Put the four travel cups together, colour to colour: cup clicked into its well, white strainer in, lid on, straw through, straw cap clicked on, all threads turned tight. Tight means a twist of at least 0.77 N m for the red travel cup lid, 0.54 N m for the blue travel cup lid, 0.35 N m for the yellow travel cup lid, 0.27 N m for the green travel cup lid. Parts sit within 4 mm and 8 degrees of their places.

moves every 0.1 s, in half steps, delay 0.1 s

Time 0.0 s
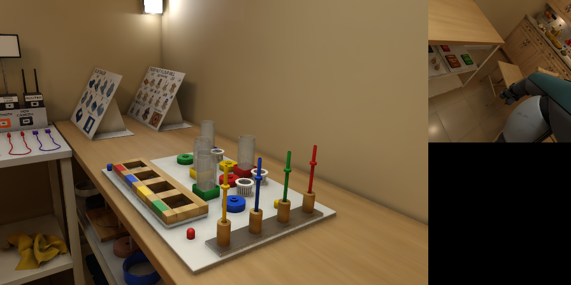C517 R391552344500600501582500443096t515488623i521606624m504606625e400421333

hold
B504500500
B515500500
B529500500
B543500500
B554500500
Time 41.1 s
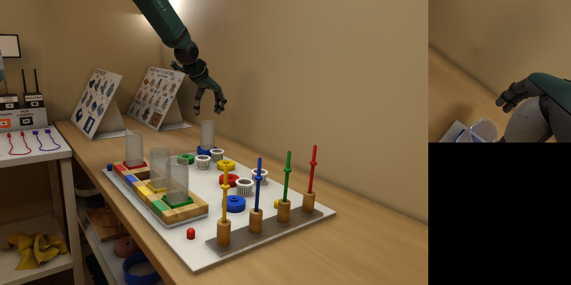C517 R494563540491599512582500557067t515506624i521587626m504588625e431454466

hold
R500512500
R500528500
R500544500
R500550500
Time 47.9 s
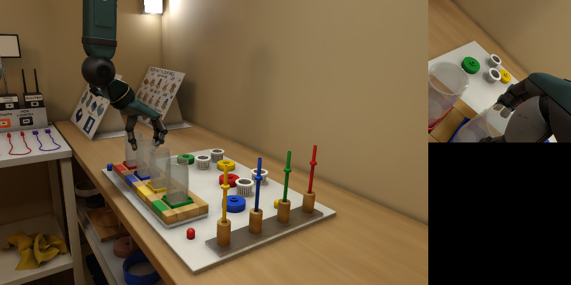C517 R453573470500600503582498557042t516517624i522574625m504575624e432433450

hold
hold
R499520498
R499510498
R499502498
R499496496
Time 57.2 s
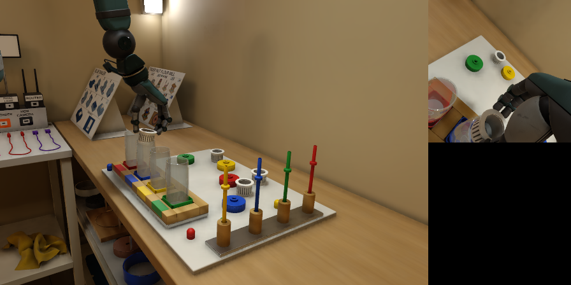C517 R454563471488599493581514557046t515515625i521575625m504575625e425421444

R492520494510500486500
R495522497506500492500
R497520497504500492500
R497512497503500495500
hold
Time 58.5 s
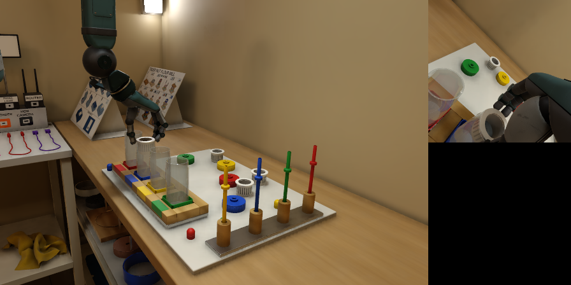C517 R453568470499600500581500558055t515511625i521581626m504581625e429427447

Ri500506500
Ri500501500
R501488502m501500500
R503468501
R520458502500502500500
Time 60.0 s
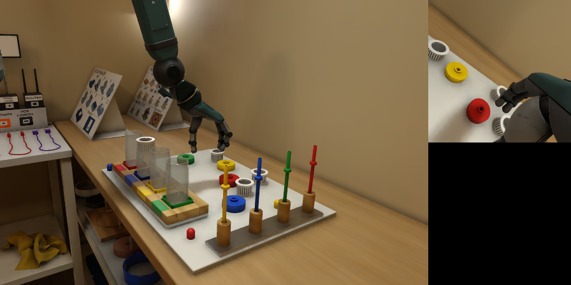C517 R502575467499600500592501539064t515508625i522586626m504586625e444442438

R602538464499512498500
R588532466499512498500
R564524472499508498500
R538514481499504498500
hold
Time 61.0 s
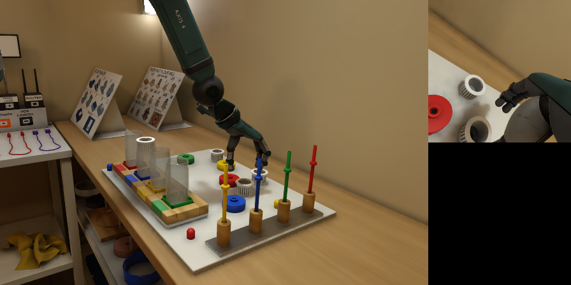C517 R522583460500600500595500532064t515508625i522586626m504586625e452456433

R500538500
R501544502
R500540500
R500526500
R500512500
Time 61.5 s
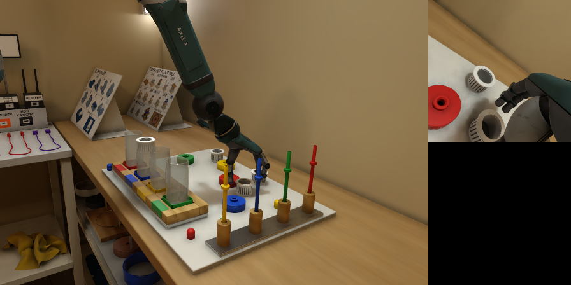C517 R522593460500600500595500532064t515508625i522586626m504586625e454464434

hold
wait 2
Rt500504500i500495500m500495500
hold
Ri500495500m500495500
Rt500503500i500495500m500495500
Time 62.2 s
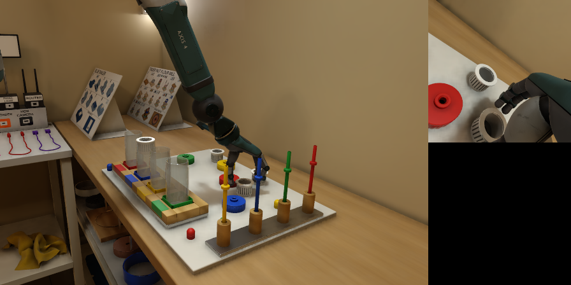C517 R522593460500600500595500532057t515511625i521582626m504582625e454464434

Rt500504500i500495500m500495500
Ri500495500m500495500
Rt500504500i500495500m500495500
Rt500504500i500495500m500495500
Rt500500499i500499500m499500500
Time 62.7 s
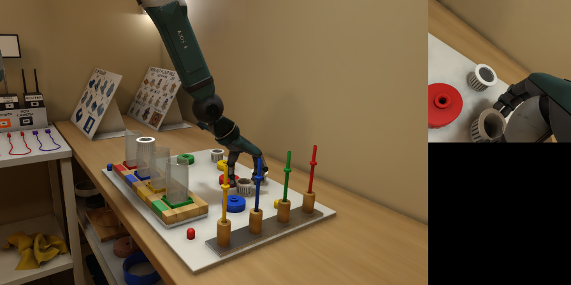C517 R522593460500600500595500532047t515514625i521576626m505575626e454464434

Rt500505499i500498499m500500499
R500492500
R500474500i499497500m500498500
R495448497
R489424491501502502500
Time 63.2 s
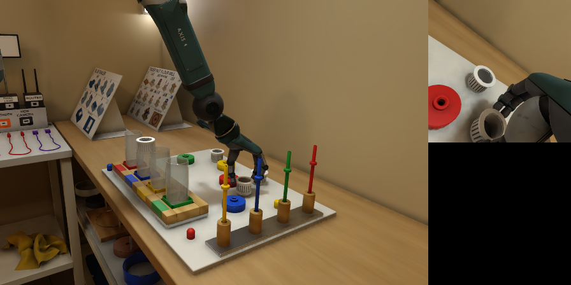C517 R522590460500600500595500532046t515514624i521576626m504575625e453459434

R477410480499502504500
R462412469498504507500
R447426457496504508500
R436440448497506509500
R427448447498506511500
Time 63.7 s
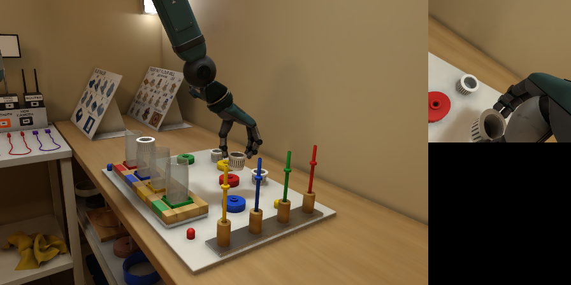C517 R513569453496600498596504529046t515514624i521575626m504575626e445437428

R425452445496506512500
R423452446496506512500
R421452447496508514500
R421454448498508513500
R423458452498506511500
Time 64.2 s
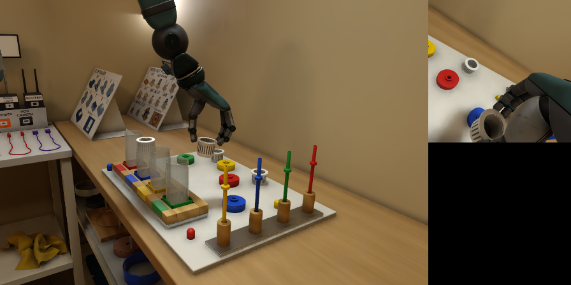C517 R492556439486599497596514523046t515514624i521575626m504575626e434419421

R437478462497504509500
R463506477498504507500
R486522490
R497516497499500503500
hold
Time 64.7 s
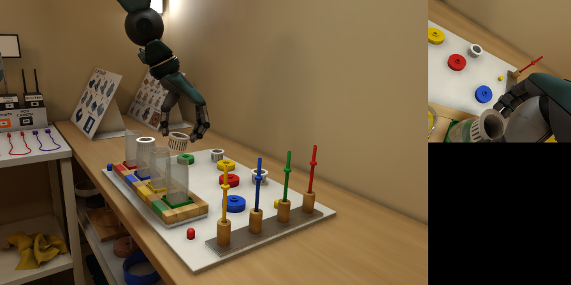C517 R481555432481598496596520519046t515514624i521575626m504575626e431416419

hold
hold
R500510500501502497500
R498518501
R498524501
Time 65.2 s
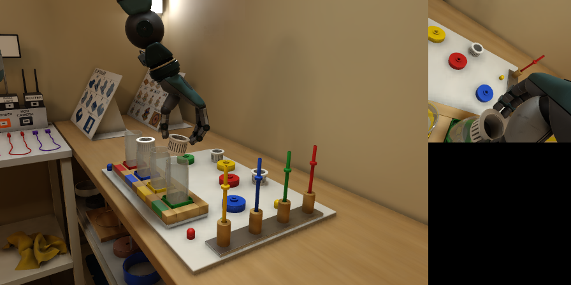C517 R481556432481598496596519519046t515514624i521575626m504575626e432417419

R501522502
R503516501
R504508501
R504508501499500498500
R500514500501500496500
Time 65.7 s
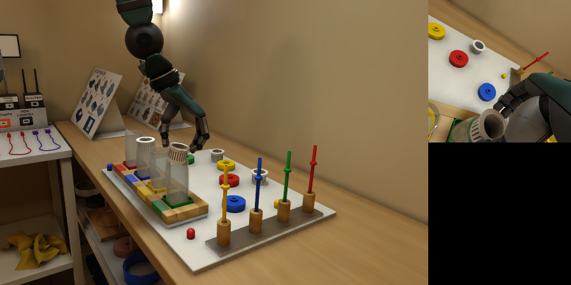C517 R482560433482598496596519519046t515514624i521575626m504575626e435420419

R491518499503500484500
R484518497504500475500
R487518498504500475500
R491520499503500484500
R496520499502500489500
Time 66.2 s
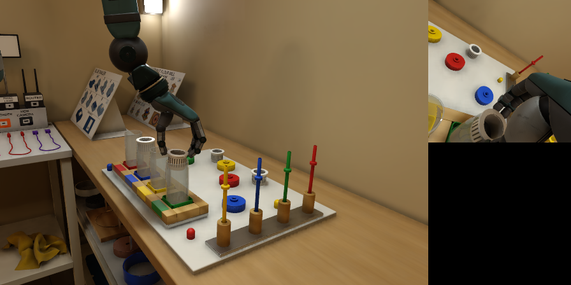C517 R480565432497600499598503519046t515514624i521575626m504575626e439425420

R495518497501500491500
R497510499
R498504501
hold
hold
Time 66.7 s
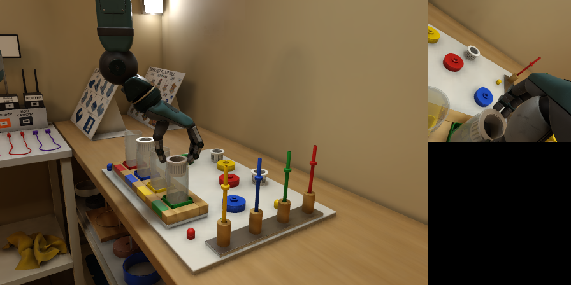C517 R479568432502600500598498520047t515514624i521576626m504575626e441428421

Rt500503500
Rt500501500i500499500m500499500
Rt500499500i500501500m500501500
Rt500497500i500503500m500504500
Rt500495500i500505500m500506500
Rt500491500i500512499m500511499
Rt500496500i500509499m500508499
Ri500505500
R500498500m500501500
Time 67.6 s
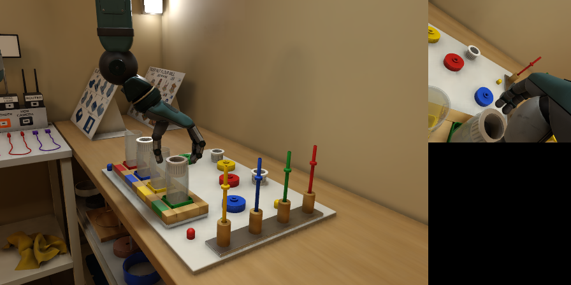C517 R479568432501600500598498520065t515507624i521587625m504586625e441428421

R502484499i500499500
R505466503
R524458515500498500500
R548462528500496500500
R569490542500494500500
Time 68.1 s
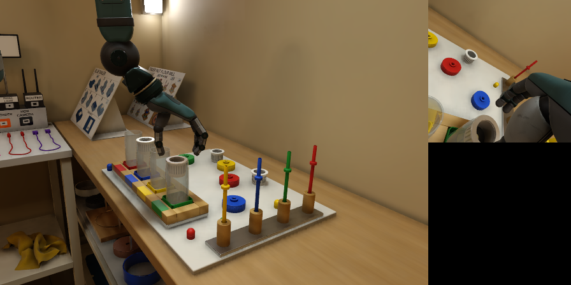C517 R483561434502600500598498521064t515507624i521586625m504586625e436422421

R579520552501492502500
R582536557500492500500
R581536559500490500500
R577536560500492500500
R577536565500492500500
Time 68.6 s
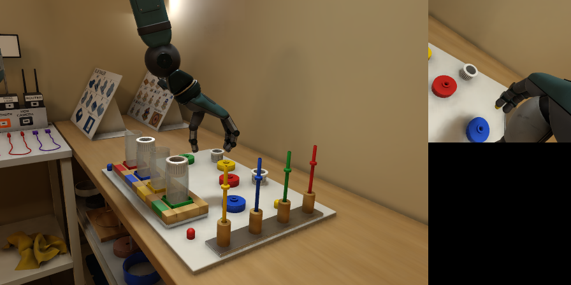C517 R503567448500600500596500528064t515508624i521586625m504586625e444434428

R577538565500492500500
R576536567499492498500
R572536569501492497500
R569534572502492499500
R566534571500492500500
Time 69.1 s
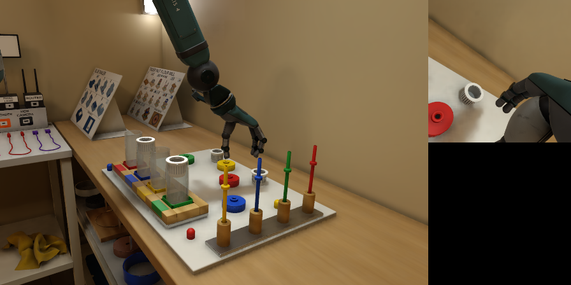C517 R522576466500600500594500534064t515508624i521586625m504586625e450453436

R561532568500492500500
R548526554
R531516536501498497500
R515508518501498497500
hold
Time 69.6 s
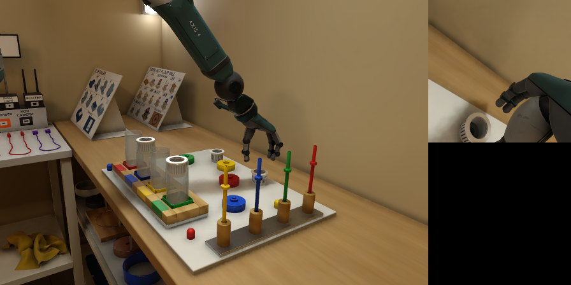C517 R534583479499600500592501539064t515508624i521586625m504586625e452468440

hold
hold
R500512500
R500524500
R498538501
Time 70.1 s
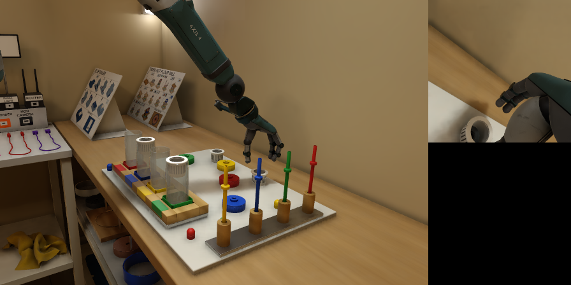C517 R534585480500600500592500539064t515508624i521586625m504586625e452470441

R501542502
R500540500
R500526500
R500512500
hold
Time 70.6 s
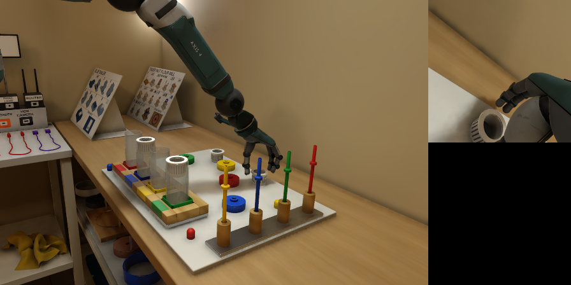C517 R534593480500600500592500539064t515508624i521586625m504586625e453478441

hold
R500500500
Rt500506500i500495500m500495500
hold
Ri500495500m500495500
Rt500504500i500495500m500495500
Rt500504500i500495500m500495500
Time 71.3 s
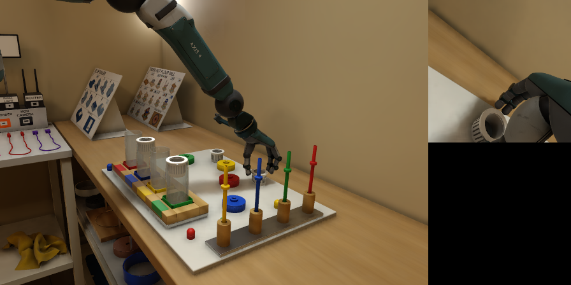C517 R534593480500600500592500539053t515513624i521581625m504581625e453478441

Rt500504500i500495500m500495500
Rt500504500i500495500m500495500
Rt500499500i501500500m500499500
Rt500504500i500499500
hold
R500496500i500497500m500499500
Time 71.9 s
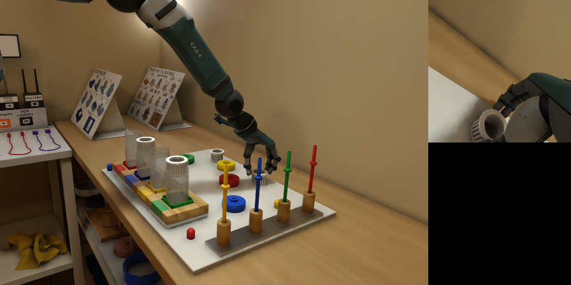C517 R534593480500600500592500539047t515515624i521576625m504577625e453478441

R500480500m500498500
R495462497t500504500
R468448487499500503500
R442440477497500505500
R420440470498500507500
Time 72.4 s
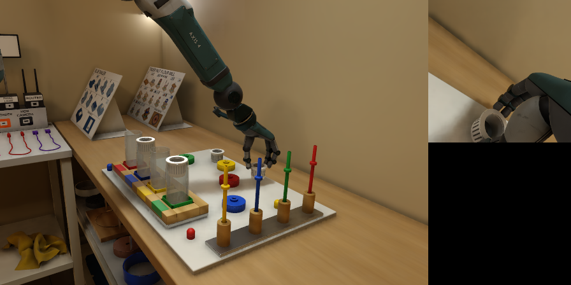C517 R530585478499600500592501539046t515516625i521576626m504577626e451463440

R411446467496500508500
R408450464497500509500
R409450463497500509500
R409450463497500509500
R407450462495498510500
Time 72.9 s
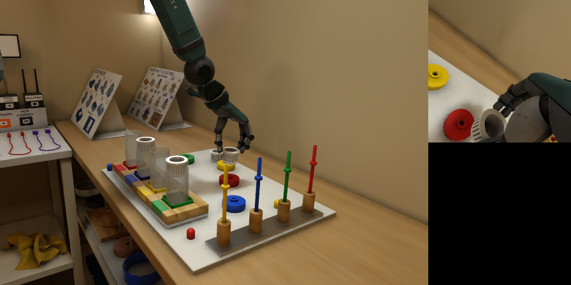C517 R508571469493600497592507539046t515516625i521576626m504577626e443439437

R407450462495498510500
R408450464497500509500
R408450464497500509500
R409450463497500509500
R411454462497500509500
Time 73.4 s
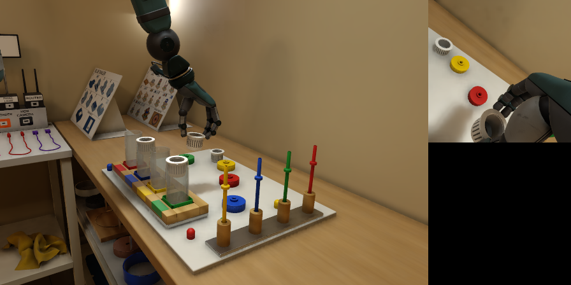C517 R484558459487599494591514539045t515516625i521576626m504577626e431420432

R416462465496500508500
R441488476496500508500
R468514486
R490520495
hold
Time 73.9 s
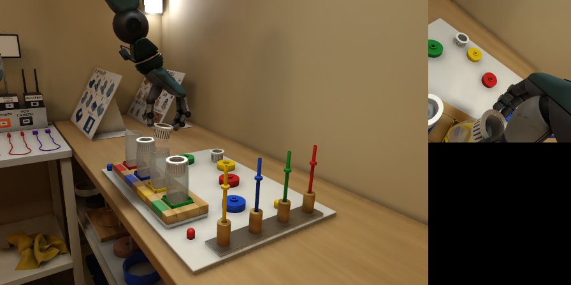C517 R468554452482598492590520539045t515516625i521576626m504577626e425415429

hold
hold
R497510503500496500500
R495520504497494499500
R495524504
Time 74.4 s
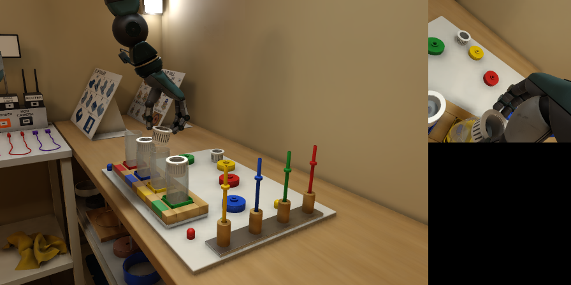C517 R468556452482598491589520540045t515516625i521576626m504577626e427416430

R499522503
R503514501
R505508503
R505508503
R500514500501500497500
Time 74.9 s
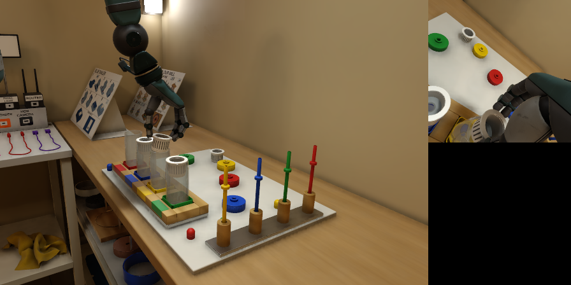C517 R468560453482598491589520541045t515516625i521576626m504577626e429419432

R492518496506500485500
R485518494511500475500
R487518494509500478500
R491520497506500485500
R495522497505500490500
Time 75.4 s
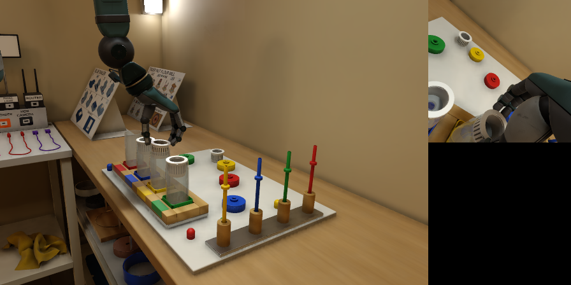C517 R466565452496600497591505542045t515516625i521575626m504577626e434424434

R495520497503500491500
R497512499
hold
hold
hold
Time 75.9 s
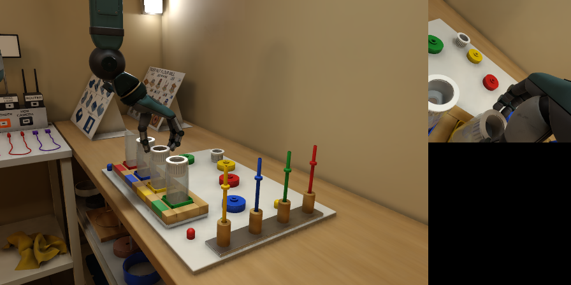C517 R466568452501600499591500542045t515516625i521575626m504577626e436427435

Rt500501500i500499500m500499500
Rt500499500i500501500m500501500
Rt500497500i500504500m500504500
Rt500495500i500506500m500506500
Rt500491500i500510500m500509500
Rt500494500
Ri500504500m500503500
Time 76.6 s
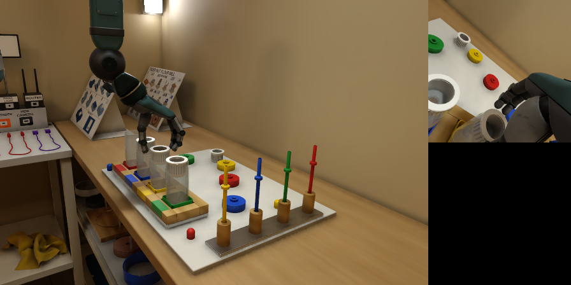C517 R466568452501600499591500542062t515508625i521585626m504586626e436427435

R500496500
R500480500
R504462505500500500500
R524458528500496500500
R545468552500492500500
